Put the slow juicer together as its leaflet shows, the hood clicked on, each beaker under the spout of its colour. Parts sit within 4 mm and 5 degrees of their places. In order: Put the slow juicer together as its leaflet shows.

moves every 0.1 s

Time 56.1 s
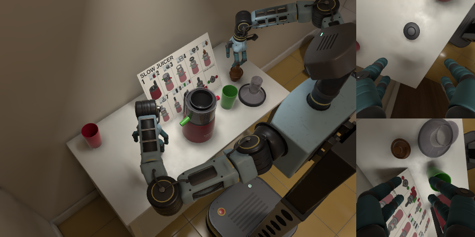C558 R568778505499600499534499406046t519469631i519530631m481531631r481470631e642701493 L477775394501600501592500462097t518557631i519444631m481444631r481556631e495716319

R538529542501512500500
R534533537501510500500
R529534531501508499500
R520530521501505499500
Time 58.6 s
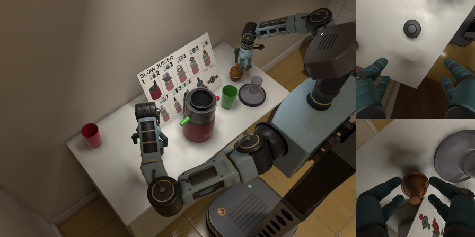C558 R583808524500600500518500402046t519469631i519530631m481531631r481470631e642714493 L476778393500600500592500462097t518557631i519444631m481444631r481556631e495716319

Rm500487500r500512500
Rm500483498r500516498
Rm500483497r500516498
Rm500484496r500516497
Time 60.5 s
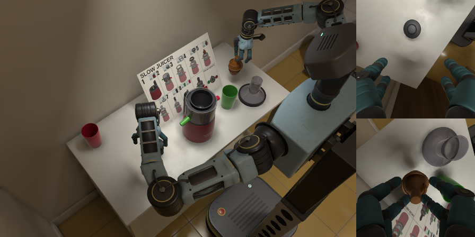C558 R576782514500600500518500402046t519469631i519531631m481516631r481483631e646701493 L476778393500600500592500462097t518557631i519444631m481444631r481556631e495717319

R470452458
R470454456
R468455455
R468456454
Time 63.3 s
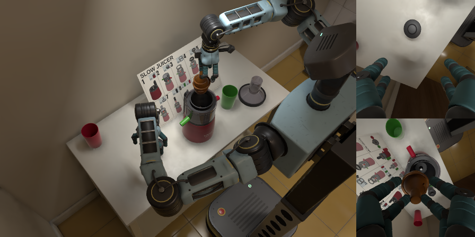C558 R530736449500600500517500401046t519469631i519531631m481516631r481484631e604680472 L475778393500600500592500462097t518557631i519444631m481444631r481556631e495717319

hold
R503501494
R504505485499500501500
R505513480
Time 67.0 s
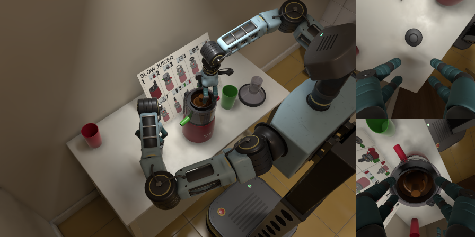C558 R531760443499600499517499401066t519458631i519541631m481541631r481459631e602688474 L477780400500600500593500463049t518533631i519467631m481467631r481532631e493722327

R532490523 L514536546
R543502531 L511538535500498501500
R550509536 L508533521
R553514538 L504522510501499501500
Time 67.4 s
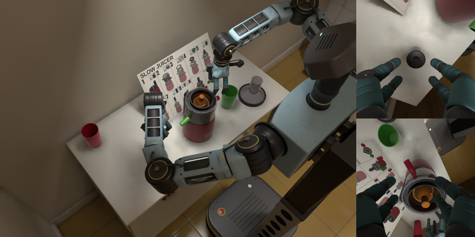C558 R544757453499600499517499401066t519458631i519541631m481541631r481459631e614686482 L481793415500600499594499466050t518533631i519467631m481467631r481533631e493730340

R554517538501499499500 L502512502
R554519537 L501504500
R553521538
R553522538e554509512
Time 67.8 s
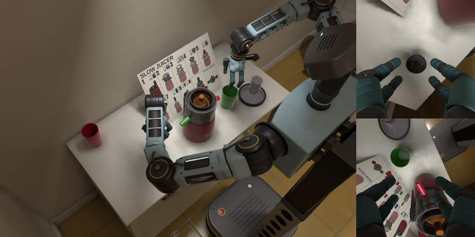C558 R559763464499600500518500402066t519458631i519541631m481541631r481459631e632688490 L481797416500600500594500466050t518533631i519467631m481467631r481533631e493731341

R553523538
R552524537
R552525536
R551527536
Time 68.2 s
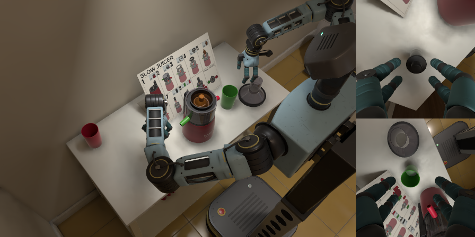C558 R579771479499600499518500402066t519458631i519541631m481541631r481459631e651693492 L481797416500600500594500466050t518533631i519467631m481467631r481533631e493731341

R549530535501500499500
R545534532
R540538529e532523494
R531537522e519519496
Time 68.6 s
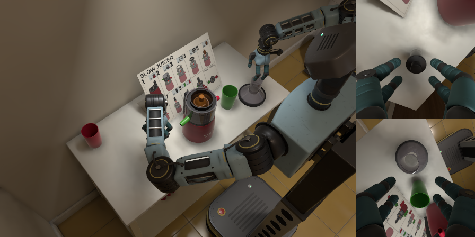C558 R594783491499600499518500402066t519458631i519541631m481541631r481459631e666700490 L481796416500600500594500466050t518533631i519467631m481467631r481533631e493731341

R520531513e510516498
R510521506e502510500
Re501508500
Le499498501
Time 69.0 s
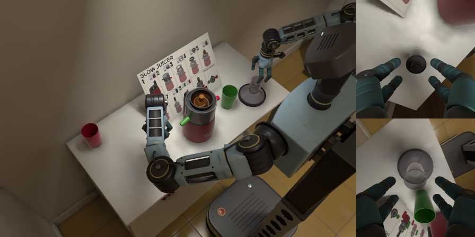C558 R599791495500600500518500402066t519458631i519541631m481541631r481459631e669704490 L481797416500600500594500466050t518533631i519467631m481467631r481533631e493731341

hold
L501499499
hold
hold
hold
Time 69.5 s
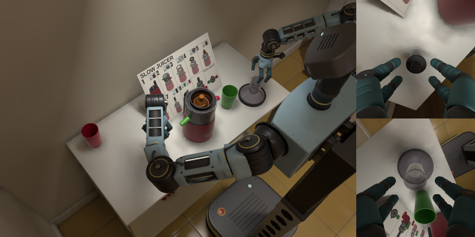C558 R599791494500600500518500402066t519458631i519541631m481541631r481459631e669704490 L481796416500600500594500466050t518533631i519467631m481467631r481533631e493730341

R500500499
R499500499
L500500499
R500499499
hold
L501499499
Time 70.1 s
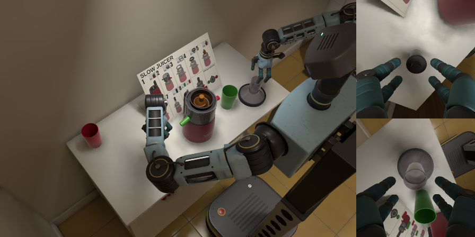C558 R598792494500600500518500402066t519458631i519541631m481541631r481459631e668704490 L481797416500600500594500466050t518533631i519467631m481467631r481533631e493730341

hold
R501501499
R501508499
R501515500
R501522500
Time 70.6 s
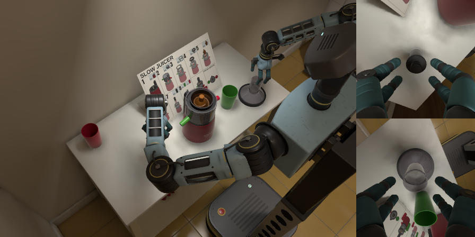C558 R599795495500600500518500402066t519458631i519541631m481541631r481459631e667705490 L481796416500600500594500466050t518533631i519467631m481467631r481533631e493730341

R501525500
R501526499
R501524499e494515501
R501521499
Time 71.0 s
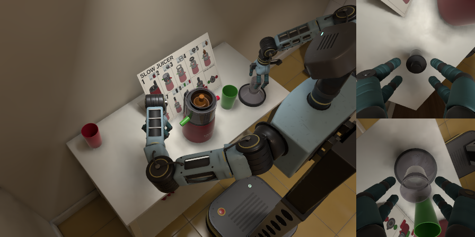C558 R599803495500600500518500402066t519459631i519541631m481541631r481459631e665708491 L481796416500600500594500466050t518533631i519467631m481467631r481533631e493730341

R501517499
R501511499
hold
hold
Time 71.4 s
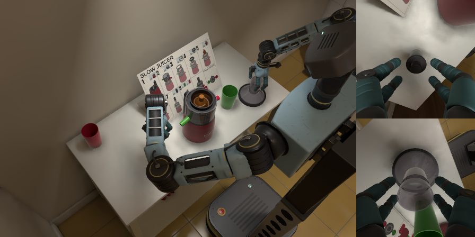C558 R599807495500600500518500402066t519459631i519541631m481541631r481459631e664711491 L481797416500600500594500466050t518533631i519467631m481467631r481533631e493730341

hold
Rt500505500i500495500m500495500r500505500
hold
Rt500505500i500495500r500505500
Rt500505500i500495500m500495500r500505500
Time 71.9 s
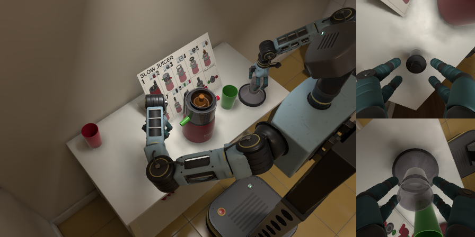C558 R599807495500600500518500402057t519464631i519536631m481536631r481464631e664711491 L481796416500600500594500466050t518533631i519467631m481467631r481533631e493730341

Rt500505500i500495500m500495500r500505500
Rt500505500i500495500m500495500r500505500
Rt500505500i500495500m500495500r500505500
Rt500505500i500495500m500495500r500505500
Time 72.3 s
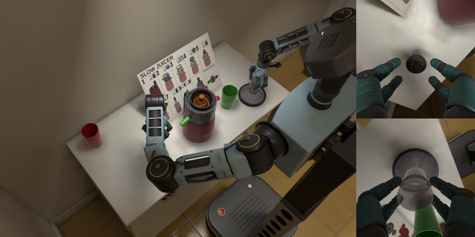C558 R599807495500600500518500402047t519469631i519532631m481532631r481468631e664711491 L481796416500600500594500466050t518533631i519467631m481467631r481533631e493730341

Rt500505500i500495500m500494500r500505500
Rt499500500i500500501m500498500r500501500
Rt500511497i500482496m500481495r500518495
Rt500523492i500465486m500464485r500535486
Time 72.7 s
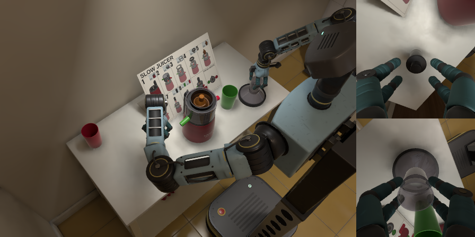C558 R599807495500600500518500402042t519471631i519529631m481529632r481471631e664711491 L481796416500600500594500466050t518533631i519467631m481467631r481533631e493730341

R500498499t500532486i500454475m500454474r500546475
R500487499i500456476m500455475r500544476
R500474499
R500456499500502500500t499529488r500543477
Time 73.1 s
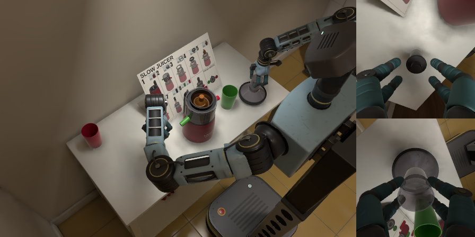C558 R598804495500600500518500402037t520474630i519527631m481527631r481473630e665710491 L481797416500600500594500466050t518533631i519467631m481467631r481533631e493730341

R499443498500504500500
R496434496500508500500
R493431494500511500500
R489431491500513499500e500479499
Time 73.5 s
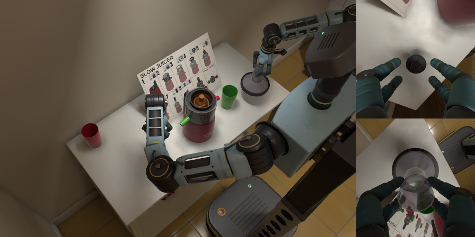C558 R597780494499600501508501400037t520474630i519527631m481527631r481473630e671705489 L481796416500600500594500466050t518533631i519467631m481467631r481533631e493730341

R486432489500515499500e493479501
R481434486500515499500e486478503
R477435483499515500500e479477504
R471439480499515500500e472475505
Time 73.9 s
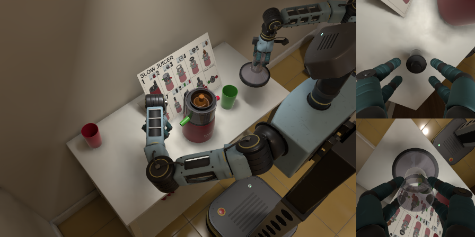C558 R590758489500600501491501400037t520474630i519527631m481527631r481473630e668698490 L481796416500600500594500466050t518533631i519467631m481467631r481533631e493730341

R466443477499515500500e464471504
R460449473500515500500
R455454470500515500500
R451462467500515500500
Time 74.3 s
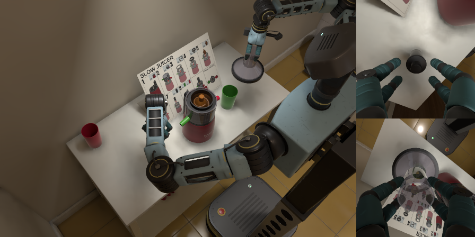C558 R576741480500600501473501404037t520474630i519527631m481527631r481473630e654688490 L481797416500600500594500466050t518533631i519467631m481467631r481533631e493730341

R449468465500515500500
R447475464500515501500
R445481463500515501500
R443487462500515501500
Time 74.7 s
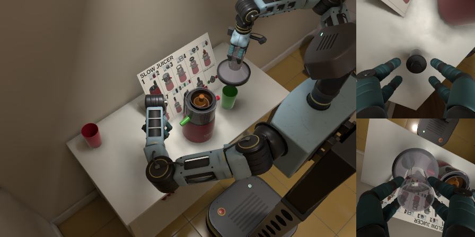C558 R558733468501600501456501410037t520474630i519527631m481527631r481473630e634681487 L481797416500600500594500466050t518533631i519467631m481467631r481533631e493730341

R443492462500515501500
R444496463500512501500
R448499465500509502500
R459501472500505502500
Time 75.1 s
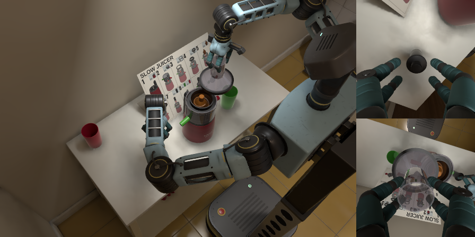C558 R541731457502600501445502417037t520474630i519527631m481527631r481473630e614678478 L481797416500600500594500466050t518533631i519467631m481467631r481533631e493730341

R472502481500503502500
R486502490
L502499500
hold
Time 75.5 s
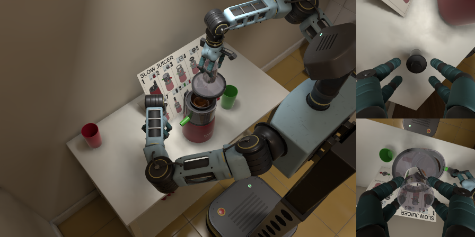C558 R533732452500600501442501418037t520474630i519527631m481527631r481473630e607679474 L481797416500600500594500466050t518533631i519467631m481467631r481533631e493730341

hold
hold
hold
hold
Rt499528489i501456475r501543477
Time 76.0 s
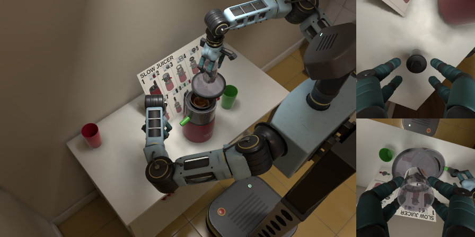C558 R533732452500600501443501418037t520474630i519527631m481527631r481473630e607679474 L481797416500600500594500466050t518533631i519467631m481467631r481533631e493730341

R503499501
hold
hold
hold
hold
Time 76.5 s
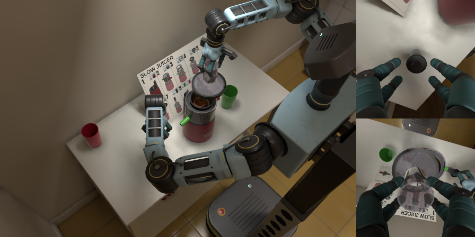C558 R533732452500600501443501418037t520474630i519527631m481527631r481473630e607679474 L481797416500600500594500466050t518533631i519467631m481467631r481533631e493730341

R499499495t499529488i500457476
R492499486
R487502478499500501500
R484507474
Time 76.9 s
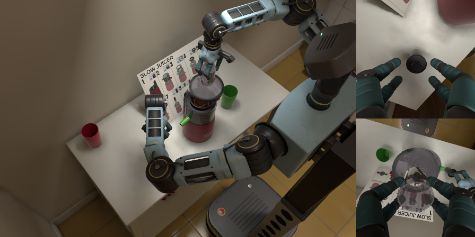C558 R530733447500600500443500418037t520474630i519527631m481527631r481473630e604679472 L481797416500600500594500466050t518533631i519467631m481467631r481533631e493730341

R487512478
R492515485
R497517492
R501518497
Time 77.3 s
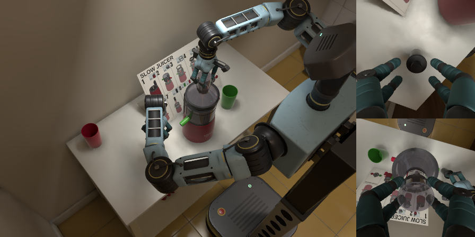C558 R527738442500600500443500418037t520474630i519527631m481527631r481473630e600681469 L481797416500600500594500466050t518533631i519467631m481467631r481533631e493730341

R502517499
R502515500
R502512500
R501510500
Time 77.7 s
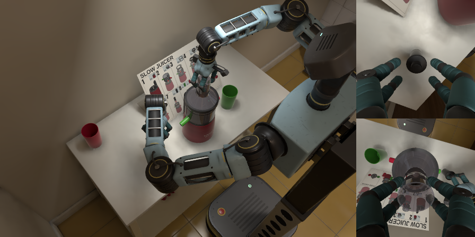C558 R527743442499600500443500418037t520474630i519527631m481527631r481473630e599684469 L481797416500600500594500466050t518533631i519467631m481467631r481533631e493730341

R502508500
R502508500
R502508500
R502508500
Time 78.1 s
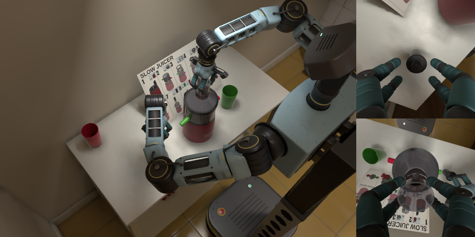C558 R527746442499600500443499418037t520474630i519527631m481527631r481473630e599685470 L481797416500600500594500466050t518533631i519467631m481467631r481533631e493730341

R502508500
R502510500
R502511500
hold
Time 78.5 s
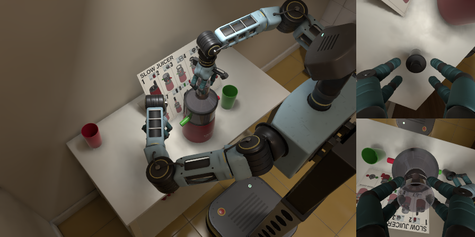C558 R527747442499600500442499418037t520474630i519527630m481527631r481473630e599685470 L481797416500600500594500466050t518533631i519467631m481467631r481533631e493730341

hold
R502507500
R502503500
R502500500
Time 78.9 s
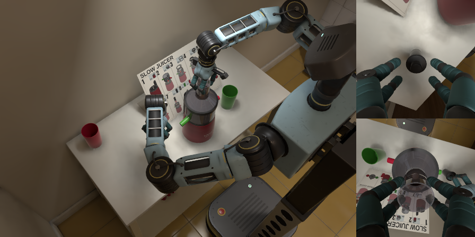C558 R527747442499600500443499418037t520474630i519527630m481527631r481473630e599685470 L481797416500600500594500466050t518533631i519467631m481467631r481533631e493730341

R502497500
R502496500
hold
hold
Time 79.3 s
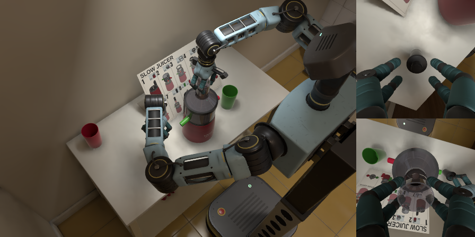C558 R527747442499600500443499418037t520474630i519527631m481527631r481473630e599685470 L480797416500600500594500466050t518533631i519467631m481467631r481533631e493730341

hold
R503499499
hold
hold
hold
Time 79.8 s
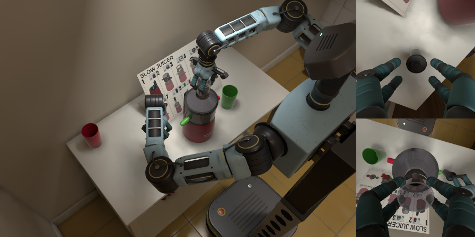C558 R527747442499600500443499418037t520474630i519527631m481527631r481473630e599685470 L481797416500600500594500466050t518533631i519467631m481467631r481533631e493730341

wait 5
Rt499524491i500464483m500463482r500536483
Rt500509498i500485496m500485496r500515496
Rt500499500i500501500m500501500r500499500
Rt500497500i500503500m500503500r500497500
R502500500t500496500i500504500m500505500r500496500
Rt499493501i500507500m500508500r500493500
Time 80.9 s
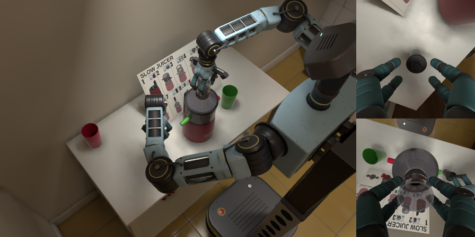C558 R527747442499600500443499418045t520470630i519531631m481530631r481470631e599685470 L481797416500600500594500466050t518533631i519467631m481467631r481533631e493730341

R502500500t499492501i500507500r500493500
Rt499496501i500504500m500504500r500495500
R502498500r500498500 L502500500
R502488500 L502507499
